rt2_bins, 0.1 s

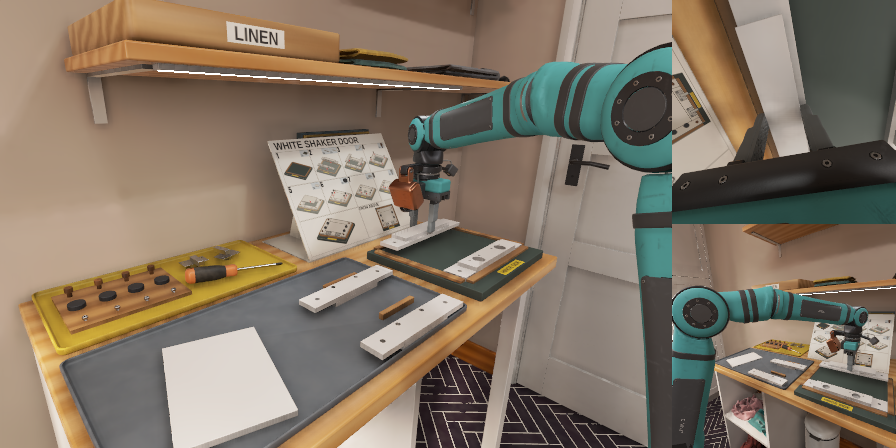R 779 37 62, 0 0 -100, -83 -55 0, 41. Base. Camera -92 430 352, 94 -18 -30, -19 -98 1

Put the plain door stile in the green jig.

0 127 128 124 126 127 128 183 128 128 128
